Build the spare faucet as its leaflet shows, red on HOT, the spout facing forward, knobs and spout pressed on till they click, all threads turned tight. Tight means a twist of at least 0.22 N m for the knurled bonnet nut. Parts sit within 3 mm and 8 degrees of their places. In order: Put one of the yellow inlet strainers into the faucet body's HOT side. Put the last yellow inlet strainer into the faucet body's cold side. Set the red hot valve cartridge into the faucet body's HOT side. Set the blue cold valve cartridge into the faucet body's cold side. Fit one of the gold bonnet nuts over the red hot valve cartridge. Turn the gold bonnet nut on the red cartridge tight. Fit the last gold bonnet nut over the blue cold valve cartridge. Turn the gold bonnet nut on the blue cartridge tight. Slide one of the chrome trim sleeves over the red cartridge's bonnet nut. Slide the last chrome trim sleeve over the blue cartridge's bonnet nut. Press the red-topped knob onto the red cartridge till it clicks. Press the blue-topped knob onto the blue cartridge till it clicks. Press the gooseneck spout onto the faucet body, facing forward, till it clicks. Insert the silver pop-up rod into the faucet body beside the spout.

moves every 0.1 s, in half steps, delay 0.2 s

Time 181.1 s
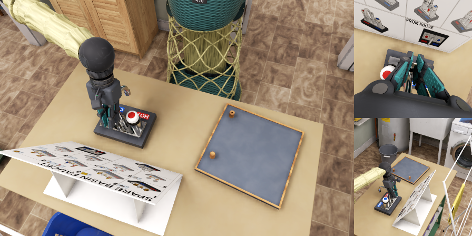C561 R439675351491596473406500534012e357625450

R503500501500500500509
hold
hold
hold
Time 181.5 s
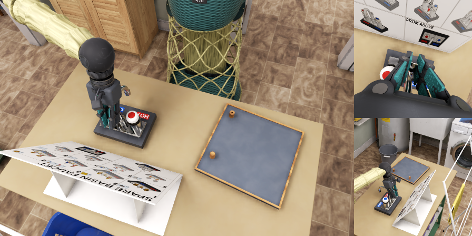C561 R439675351491596473406500534021e357625450

R500498500
hold
hold
hold
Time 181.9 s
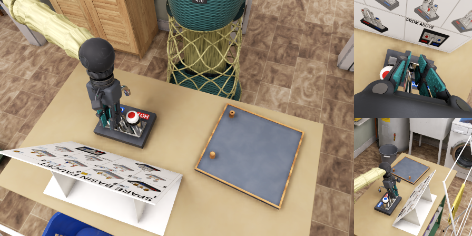C561 R439675351491596473406500534021e357625450

hold
R503476501
R503452501e504486498
R503434501e503480501
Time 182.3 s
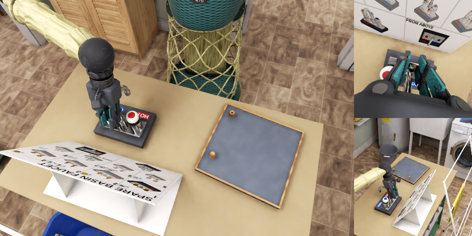C561 R439673351491596473406501534021e357624450

R501426502500500500508e504474500
R500420504
R501420508500502500528
R504418514
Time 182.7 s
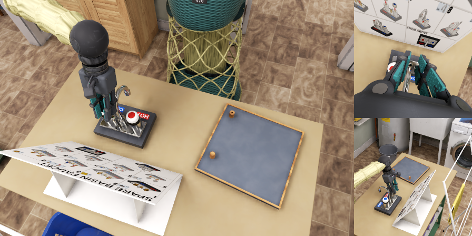C561 R439657351491596473406501534029e358618450

R506420519500500500520
R506432517e502476505
R502452514e502486504
R501478506
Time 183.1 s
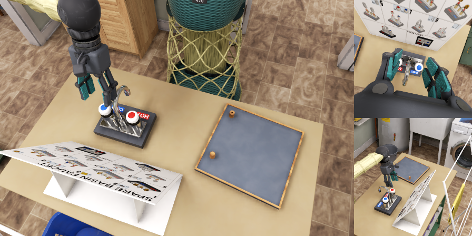C561 R440640355491596472406501535061e359611452

R501492502
hold
hold
hold
